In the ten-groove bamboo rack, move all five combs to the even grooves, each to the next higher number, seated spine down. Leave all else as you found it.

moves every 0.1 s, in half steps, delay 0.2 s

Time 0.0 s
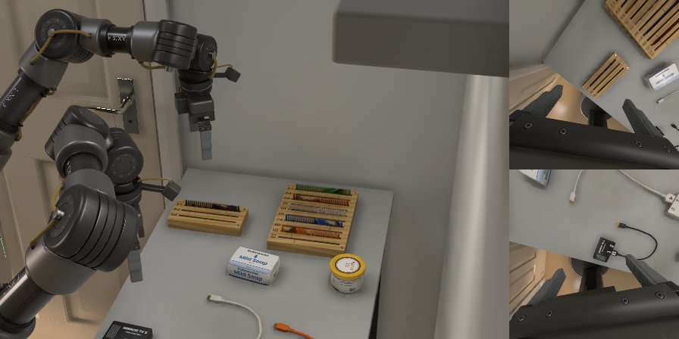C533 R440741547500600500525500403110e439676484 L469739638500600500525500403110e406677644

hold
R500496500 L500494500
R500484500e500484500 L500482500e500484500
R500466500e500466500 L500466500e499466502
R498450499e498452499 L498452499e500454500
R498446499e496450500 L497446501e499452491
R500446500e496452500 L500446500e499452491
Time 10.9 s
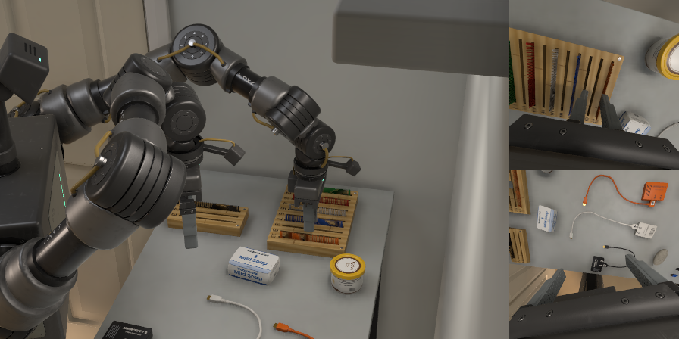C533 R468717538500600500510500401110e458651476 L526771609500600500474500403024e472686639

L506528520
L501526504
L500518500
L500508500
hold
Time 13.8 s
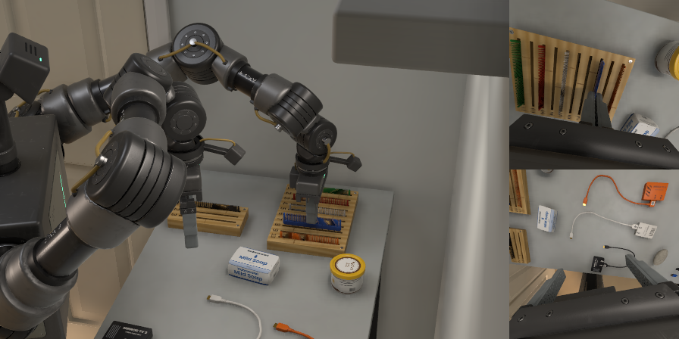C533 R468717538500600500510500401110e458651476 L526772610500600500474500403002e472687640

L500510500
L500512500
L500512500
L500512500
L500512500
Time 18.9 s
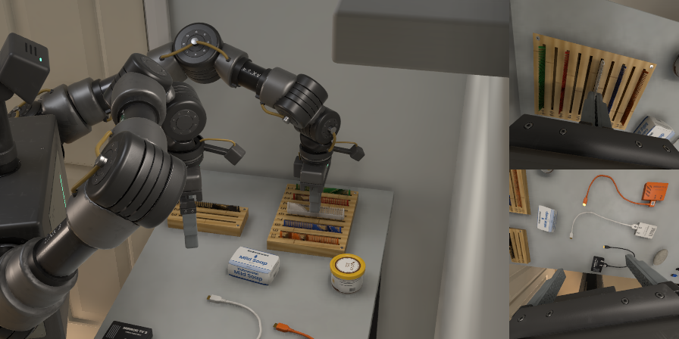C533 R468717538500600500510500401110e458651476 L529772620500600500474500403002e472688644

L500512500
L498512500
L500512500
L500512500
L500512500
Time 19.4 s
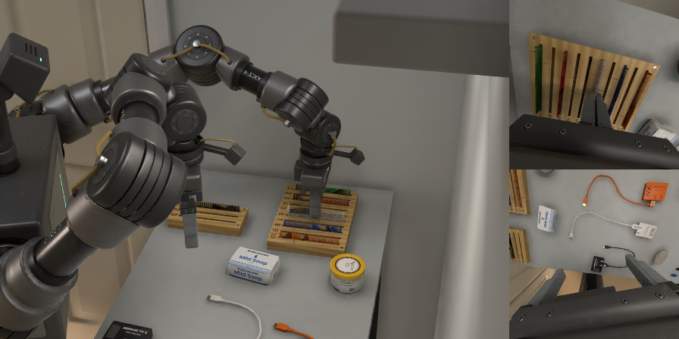C533 R468717538500600500510500401110e458651476 L529775620500600500474500403002e473690644

L500510500500500500522
L500506500
hold
hold
hold
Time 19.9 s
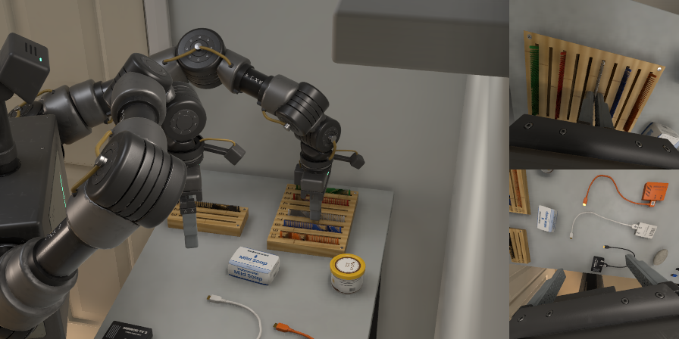C533 R468717538500600500510500401110e458651476 L529777620500600500474500403013e473692644

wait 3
L500482500
L501466504
L505464526
L509478551
L515494569
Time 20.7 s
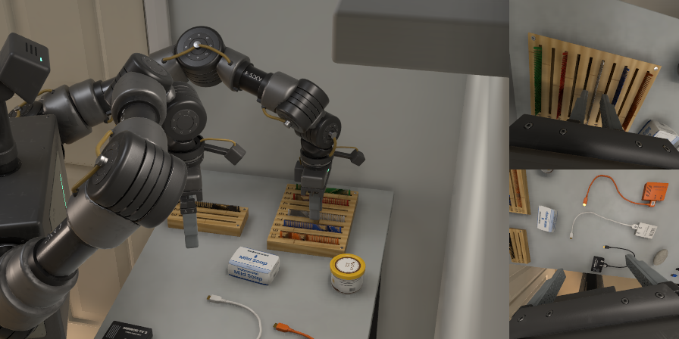C533 R468717538500600500510500401110e458651476 L529774620500600500474500403024e473690644

L518506567
L512520546
L506528520
L501526504
L500516500
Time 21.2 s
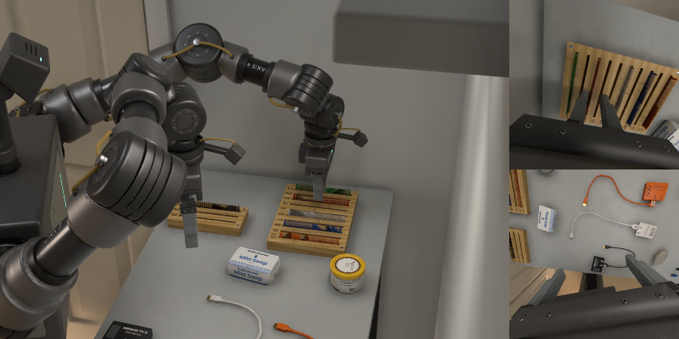C533 R468717538500600500510500401110e458651476 L533774634500600500474500403024e472692648

L500508500
hold
hold
hold
L498500500500500500476
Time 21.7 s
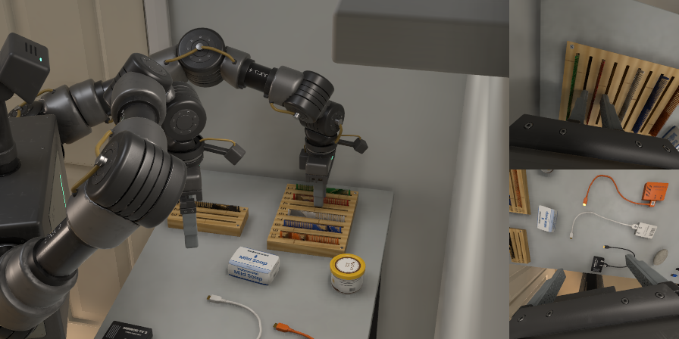C533 R468717538500600500510500401110e458651476 L533777635500600500474500403024e473693649

hold
hold
hold
L500492500
L500480500e495480493
L500472498
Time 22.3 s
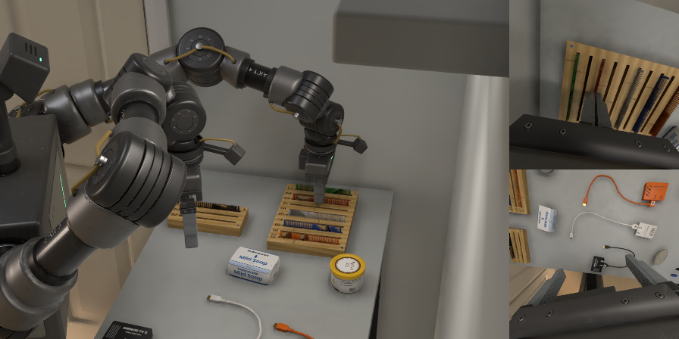C533 R468717538500600500510500401110e458651476 L533777635500600500474500403002e473693649

L499474496
L496482489
L495490478
L493498476
L494504480
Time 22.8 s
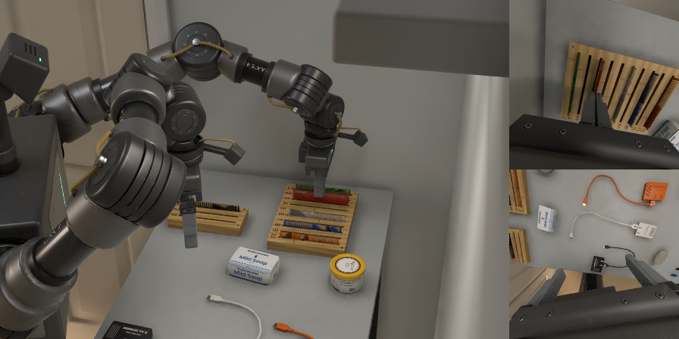C533 R468717538500600500510500401110e458651476 L532772634500600500474500403002e472689648

L496504489
hold
hold
hold
hold
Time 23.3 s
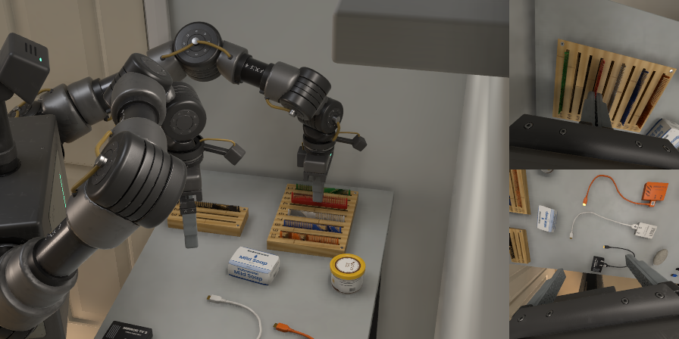C533 R468717538500600500510500401110e458651476 L531772630500600500474500403002e472689647

L500502502
L500506502
L500510500
L500512500
L500512500
L500512500
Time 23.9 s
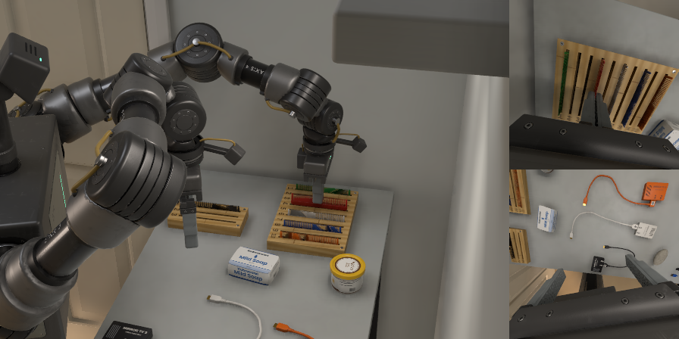C533 R468717538500600500510500401110e458651476 L531774630500600500474500403002e472690647

L500512500
L500512500
L500508500500500500522
L500504500
hold
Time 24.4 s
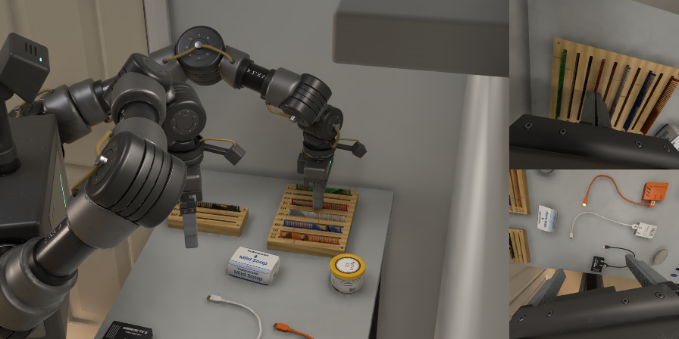C533 R468717538500600500510500401110e458651476 L531777630500600500474500403002e472692648

hold
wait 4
L500482500
L501468504
L507466526
L511478552
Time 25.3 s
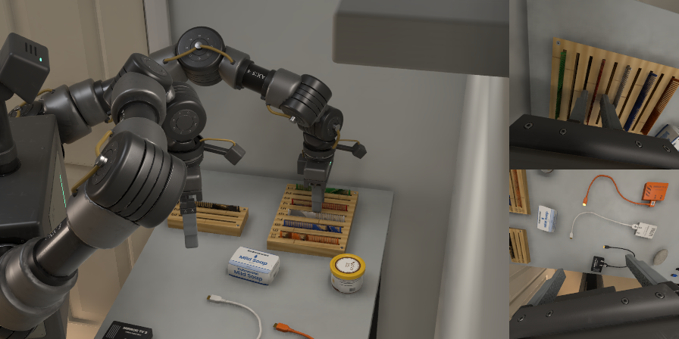C533 R468717538500600500510500401110e458651476 L532775630500600500474500403024e472690647

L518492567
L518506565
L511522543
L506528520
L501526504
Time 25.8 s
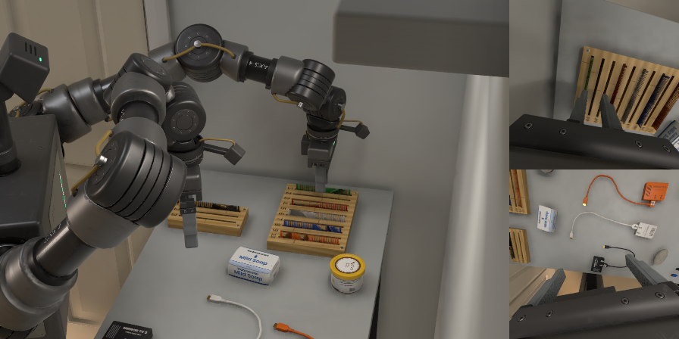C533 R468717538500600500510500401110e458651476 L535772643500600500474500403024e472692649

L500518500
hold
L500502500
hold
hold
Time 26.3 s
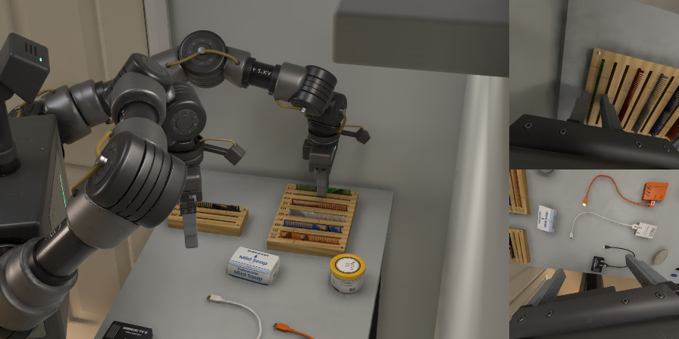C533 R468717538500600500510500401110e458651476 L535777644500600500474500403024e473695650

hold
L500500500500500500476
hold
hold
hold
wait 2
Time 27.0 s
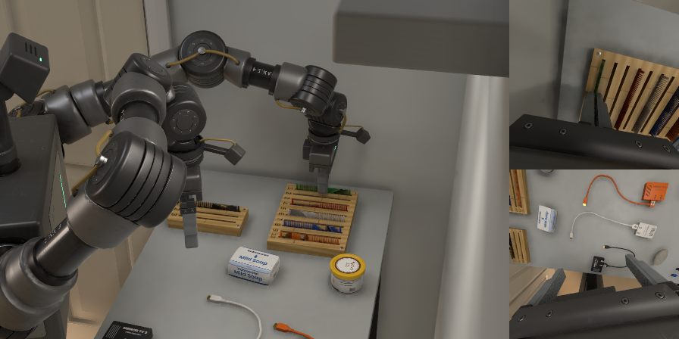C533 R468717538500600500510500401110e458651476 L535777644500600500474500403002e473695650

L500492500
L498480500
L498472498
L498474498
L498482489
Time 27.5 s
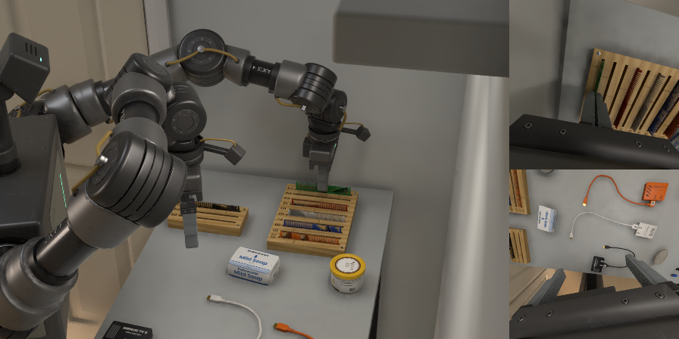C533 R468717538500600500510500401110e458651476 L535774644500600500474500403002e473694649

L495490478
L492498474
L494504480
hold
L498504498
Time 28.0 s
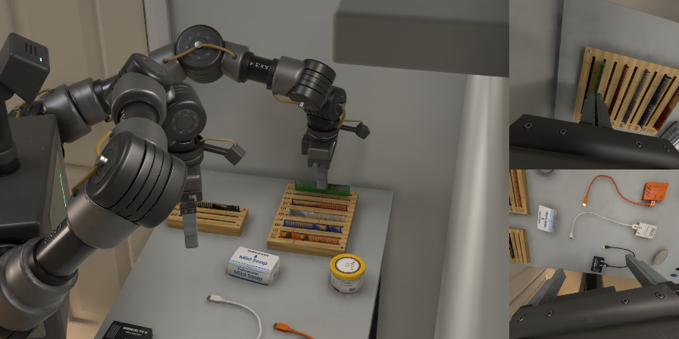C533 R468717538500600500510500401110e458651476 L534772640500600500474500403002e472691648

hold
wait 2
L500500498
L502502498
L502506498
L500508500
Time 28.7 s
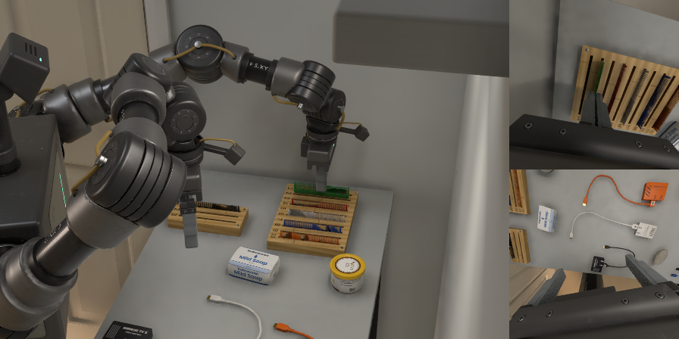C533 R468717538500600500510500401110e458651476 L534772639500600500474500403002e472692648

L498510500500500498500
L500512502
L500512500
L500512500
L500512500500500500522
